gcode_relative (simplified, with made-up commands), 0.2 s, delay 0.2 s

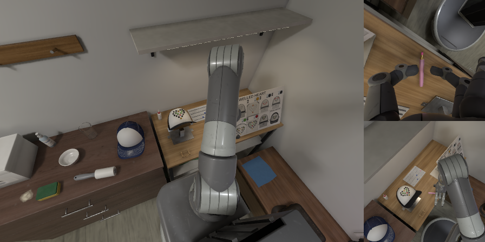R 366 -294 821, -4 7 -100, -49 87 9, 26, tips 0 -25 158, 30 125 157, 0 23 160, -30 125 157. Camera 9 128 1709, 56 -23 -80, -38 -93 0

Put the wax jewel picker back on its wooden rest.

G91 G1 X-0.4 Y-0.9 Z-4.0
